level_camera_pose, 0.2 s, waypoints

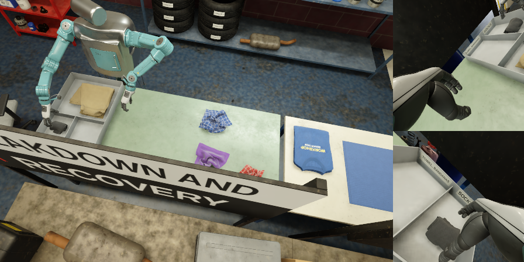R -939 1458 835, 1 100 8, -19 9 -98, 96, tips 15 -9 124, 21 103 125, 4 103 125. L -407 1361 898, 0 100 0, 38 0 92, 44, tips 15 -18 124, 21 -76 125, 4 -76 126. Base. Camera 1585, 4 89 46, 100 -5 0
R265864459501600508481509402096t500500500i500500500m500500500 L398840475500600500538500592044t500500500i500500500m500500500 B500500500

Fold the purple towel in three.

R266864459501600508481509402096 L399841475499600501539500592044t500499500i500501500m500501500 B499516500
